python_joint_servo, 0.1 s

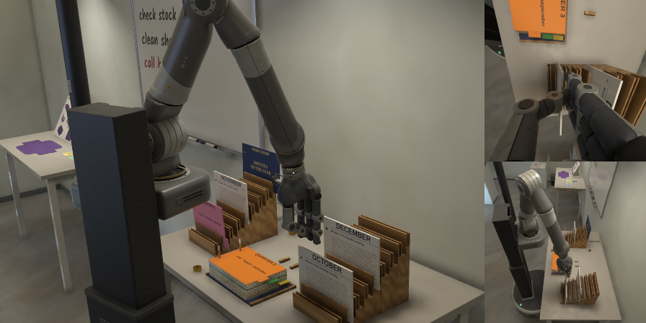R joints 82 23 24 140 -15 14 -37, 282 -303 223, 16 -4 -99, 95 -26 17, 0, tips 0 0 168, 30 7 189, 0 16 190, -30 11 189. Torso joints 921. Base. Camera -889 -1151 861, 71 64 -28, 66 -75 -6
arm.servo_j([1.425, 0.394, 0.425, 2.444, -0.256, 0.252, -0.650])
arm.gripper.move(0.000)
arm.move_thumb(0.000, 0.000, 0.168)
arm.move_index(0.030, 0.007, 0.189)
arm.move_middle(0.000, 0.016, 0.190)
arm.move_ring(-0.030, 0.011, 0.189)
torso.move(0.921)
base.move(0.000, 0.000, 0.000)

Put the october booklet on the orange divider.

arm.servo_j([1.625, 0.424, 0.545, 2.458, -0.215, 0.182, -0.761])
arm.move_thumb(0.000, 0.003, 0.166)
arm.move_index(0.030, 0.007, 0.188)
arm.move_middle(0.000, 0.011, 0.189)
